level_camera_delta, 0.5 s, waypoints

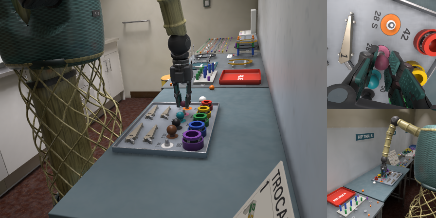R 48 364 1031, 0 100 0, 96 0 -27, 23. Base. Camera 431, -3 35 93, 100 9 0

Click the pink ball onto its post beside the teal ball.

R498530500500501500477 B500500500
